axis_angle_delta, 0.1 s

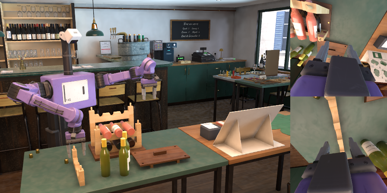R 561 -275 909, 0 0 -100, 41 91 0, 64. L 580 261 1122, 0 0 -100, 41 91 0, 61. Base. Camera 1741 -942 1507, -69 69 -22, 71 70 -2

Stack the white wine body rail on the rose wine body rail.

right position: 0.0 0.1 -2.0; rotation: 0.30 0.00 0.95 0.1
left position: 0.0 0.0 0.0
base: 0.0 0.0 0.0
